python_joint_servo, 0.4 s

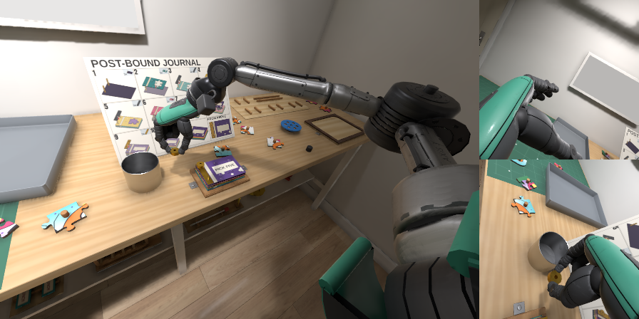R joints 117 63 -100 105 104 -53 -14, 552 -177 134, 0 0 -100, 60 80 0, 7, tips 15 32 124, 15 63 125, 6 44 63, -10 42 56, -22 41 51. L joints -10 12 70 140 104 -57 26, 364 393 286, 69 -71 -14, -69 -60 -41, 96, tips 15 12 123, 21 -106 124, 4 -106 125, -13 -107 122, -28 -104 102. Torso joints 153. Base. Head -37 29. Camera 181 -54 440, 56 -52 -64, -58 -80 15
right.servo_j([2.036, 1.093, -1.747, 1.833, 1.819, -0.930, -0.240])
right.gripper.move(0.007)
right.move_thumb(0.015, 0.032, 0.124)
right.move_index(0.015, 0.063, 0.125)
right.move_middle(0.006, 0.044, 0.063)
right.move_ring(-0.010, 0.042, 0.056)
right.move_little(-0.022, 0.041, 0.051)
left.servo_j([-0.175, 0.209, 1.221, 2.448, 1.814, -0.988, 0.448])
left.gripper.move(0.096)
left.move_thumb(0.015, 0.012, 0.123)
left.move_index(0.021, -0.106, 0.124)
left.move_middle(0.004, -0.106, 0.125)
left.move_ring(-0.013, -0.107, 0.122)
left.move_little(-0.028, -0.104, 0.102)
torso.move(0.153)
base.move(0.000, 0.000, 0.000)
head.move(-0.640, 0.508)

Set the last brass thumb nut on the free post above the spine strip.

right.servo_j([1.976, 1.350, -1.734, 1.961, 1.867, -0.962, -0.438])
right.gripper.move(0.000)
right.move_thumb(0.016, 0.043, 0.121)
right.move_index(0.017, 0.053, 0.122)
right.move_ring(-0.011, 0.042, 0.056)
right.move_little(-0.021, 0.042, 0.052)
left.servo_j([-0.175, 0.210, 1.221, 2.448, 1.812, -0.987, 0.450])
